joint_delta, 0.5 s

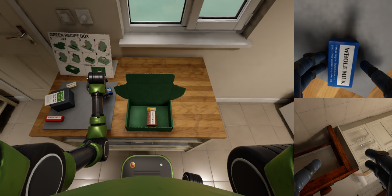R joints -3 -53 105 21 -98 106, -128 -236 705, -76 -35 -55, 17 -92 36, 79, tips 0 -49 145, 12 48 146, -12 47 147. L joints 5 10 102 -12 -73 -164, 577 287 853, 0 1 -100, 93 37 0, 60, tips 0 40 145, 12 -38 147, -12 -38 147. Torso joints 608. Base. Head 0 60. Camera 98 0 1597, 50 0 -87, 0 -100 0

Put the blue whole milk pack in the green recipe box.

R500500500500500500499t500500500i500500501m500499500 L500500500500500500485t500492500i500508500m500508500 B500500500 E500500
